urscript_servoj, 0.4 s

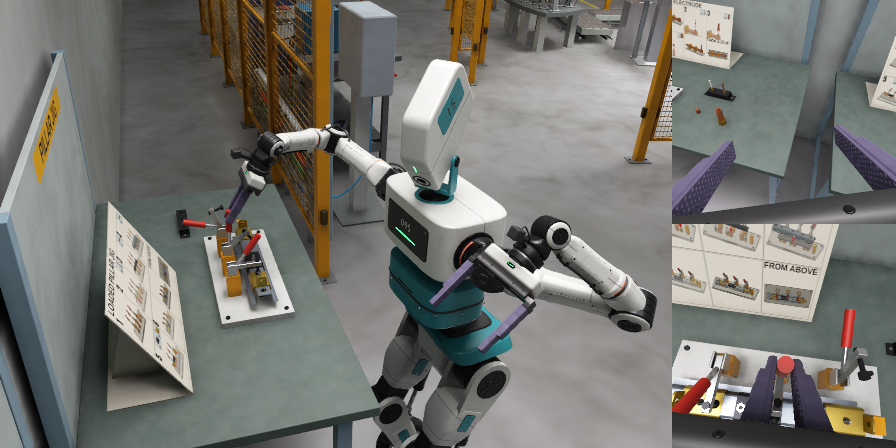R joints 133 78 -115 110 -96 79 39, 508 -425 220, 52 -7 -85, -14 -99 0, 19. L joints 99 133 -37 140 -61 80 34, 264 416 349, 80 5 -60, 20 -96 19, 128. Torso joints 342. Base. Camera 899 1221 1130, -36 -80 -49, -91 41 1
servoj([2.3228, 1.3618, -2.0081, 1.9120, -1.6720, 1.3720, 0.6755]) # right
rq_move(218) # right
servoj([1.7251, 2.3208, -0.6406, 2.4391, -1.0721, 1.3923, 0.5867]) # left
rq_move(0) # left
set_torso([0.342])
set_base([0.000, 0.000, 0.0000])

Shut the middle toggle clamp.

servoj([2.3255, 1.4981, -1.9880, 2.0939, -1.7044, 1.4430, 0.7245]) # right
rq_move(253) # right
servoj([1.7245, 2.3203, -0.6419, 2.4389, -1.0737, 1.3913, 0.5867]) # left
set_base([0.000, 0.000, 0.0006])
